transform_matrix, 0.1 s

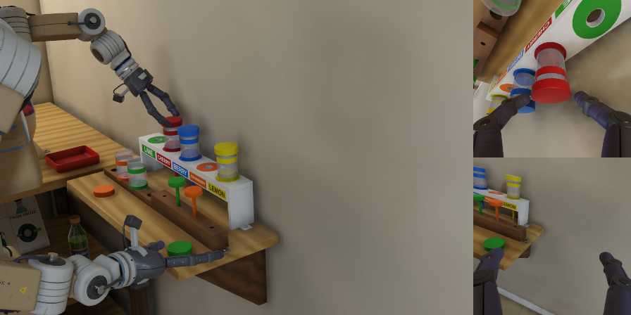R 329 -196 113, 94 26 -21, 29 -94 16, 126, tips 0 -74 146, 0 74 147. L 592 314 191, 45 -45 -77, 71 70 1, 60, tips 0 38 146, 0 -38 147. Base. Camera -221 -1208 741, 52 78 -36, 82 -57 -4
right matrix: 0.161 0.293 0.942 0.329 0.213 -0.943 0.257 -0.196 0.964 0.160 -0.214 0.113; gripper: 0.126; thumb: 0.000 -0.074 0.146; index: 0.000 0.074 0.147
left matrix: -0.541 0.712 0.447 0.592 0.553 0.702 -0.449 0.314 -0.633 0.005 -0.774 0.191; gripper: 0.060; thumb: 0.000 0.038 0.146; index: 0.000 -0.038 0.147
base: 0.000 0.000 0.000

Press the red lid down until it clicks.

right matrix: 0.160 0.293 0.942 0.329 0.214 -0.942 0.257 -0.196 0.964 0.160 -0.214 0.113
left matrix: -0.541 0.712 0.447 0.589 0.553 0.702 -0.449 0.314 -0.633 0.005 -0.774 0.202
base: 0.000 0.000 -0.001
